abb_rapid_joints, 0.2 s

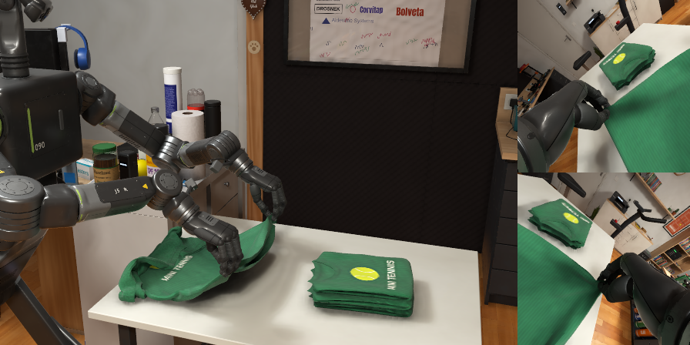R joints 74 32 -87 93 29 -64 73, 594 -109 928, 20 1 -98, 98 2 20, 0, tips 16 46 121, 22 57 126, 4 53 124, -12 51 122, -28 53 110. L joints 41 30 -37 95 21 -70 35, 595 199 927, 19 -1 -98, -98 3 -19, 0, tips 17 -46 121, 23 -58 126, 4 -56 125, -12 -51 122, -28 -53 109. Torso joints 337. Base. Camera 1019 -1165 1531, -30 90 -32, 95 32 0
T_ROB_R: MoveAbsJ [73.7,32.5,-87.1,93.0,29.2,-63.5,73.1], vmax, fine, tool0;
T_ROB_R: g_MoveTo 0.0;
T_ROB_R: Set_thumb [16.4,46.4,121.2];
T_ROB_R: Set_index [21.5,56.9,125.6];
T_ROB_R: Set_middle [3.6,53.2,123.7];
T_ROB_R: Set_ring [-12.4,50.7,122.0];
T_ROB_R: Set_little [-27.7,52.8,109.6];
T_ROB_L: MoveAbsJ [41.1,30.5,-36.8,95.0,21.1,-69.6,34.5], vmax, fine, tool0;
T_ROB_L: g_MoveTo 0.0;
T_ROB_L: Set_thumb [16.8,-45.9,121.4];
T_ROB_L: Set_index [22.9,-58.3,125.8];
T_ROB_L: Set_middle [3.9,-56.4,125.1];
T_ROB_L: Set_ring [-12.4,-51.3,121.7];
T_ROB_L: Set_little [-28.1,-53.2,109.2];
Set_torso [336.6];
Set_base [0.0,0.0,0.0];

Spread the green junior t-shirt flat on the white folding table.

T_ROB_R: MoveAbsJ [74.2,34.2,-86.1,97.9,26.2,-65.3,74.7], vmax, fine, tool0;
T_ROB_R: Set_thumb [18.4,66.2,110.9];
T_ROB_R: Set_index [20.3,39.8,118.4];
T_ROB_R: Set_middle [4.3,48.0,121.1];
T_ROB_R: Set_little [-27.7,52.7,109.6];
T_ROB_L: MoveAbsJ [40.2,32.4,-35.3,99.9,20.8,-69.4,35.1], vmax, fine, tool0;
T_ROB_L: Set_thumb [18.9,-66.7,110.3];
T_ROB_L: Set_index [20.3,-40.6,118.6];
T_ROB_L: Set_middle [4.3,-48.8,121.5];
T_ROB_L: Set_ring [-12.4,-51.2,121.7];
T_ROB_L: Set_little [-28.0,-53.6,109.3];
Set_base [0.0,-0.1,0.0];
